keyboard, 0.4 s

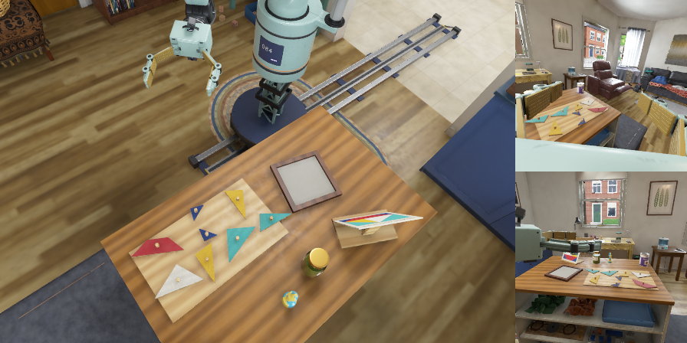R -178 759 712, -13 10 -99, -99 4 13, 176. Base. Camera 1099, 7 86 50, 100 -9 0

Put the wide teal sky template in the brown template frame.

> d7 r23 s22 i1 q10 j3 x31
